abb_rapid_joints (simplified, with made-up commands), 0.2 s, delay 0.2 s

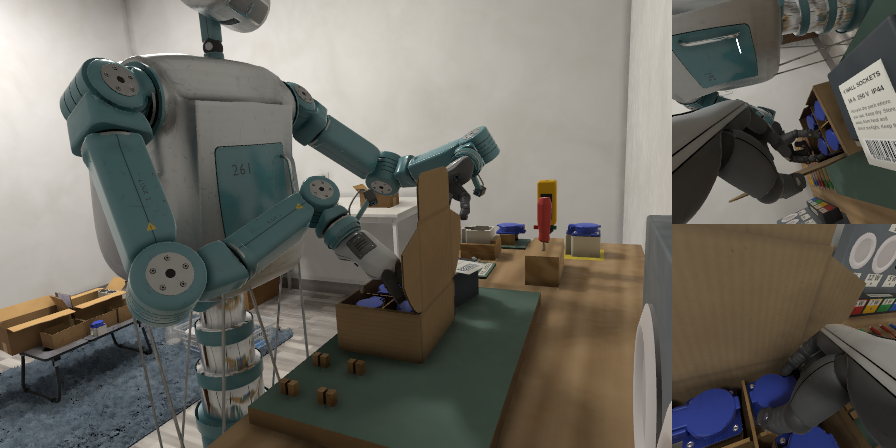R joints 35 17 -67 116 -12 -101 117, 443 -34 879, 34 36 -87, 73 -69 0, 32, tips 15 14 124, 14 77 125, 6 45 63. L joints 41 41 -27 92 113 -88 -139, 463 157 986, 42 -73 -54, 86 50 0, 14, tips 15 -27 124, 15 -67 125, 6 -43 74. Torso joints 326. Base. Camera 701 -682 1139, -50 85 -18, 87 49 -8
T_ROB_R: MoveAbsJ [35.3,16.7,-67.1,116.2,-11.8,-100.9,117.5], v10, fine, tool0;
T_ROB_R: g_MoveTo 31.7;
T_ROB_R: Set_thumb [14.6,14.3,124.4];
T_ROB_R: Set_index [14.0,77.5,125.2];
T_ROB_R: Set_middle [6.3,44.6,63.2];
T_ROB_L: MoveAbsJ [41.0,40.8,-27.3,91.7,112.8,-87.6,-139.4], v10, fine, tool0;
T_ROB_L: g_MoveTo 13.6;
T_ROB_L: Set_thumb [15.2,-26.5,124.0];
T_ROB_L: Set_index [15.2,-67.0,124.9];
T_ROB_L: Set_middle [6.3,-43.4,73.9];
Set_torso [326.0];
Set_base [0.0,0.0,0.0];

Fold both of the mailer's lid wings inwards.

T_ROB_R: MoveAbsJ [38.9,20.3,-65.1,127.0,-2.7,-105.6,104.5], v300, fine, tool0;
T_ROB_R: g_MoveTo 30.9;
T_ROB_R: Set_thumb [14.5,14.8,124.4];
T_ROB_R: Set_index [15.0,77.5,125.2];
T_ROB_R: Set_middle [6.3,43.5,72.1];
T_ROB_L: g_MoveTo 13.9;
T_ROB_L: Set_thumb [14.9,-26.3,124.0];
T_ROB_L: Set_index [15.0,-67.3,124.9];
T_ROB_L: Set_middle [6.3,-43.3,74.0];
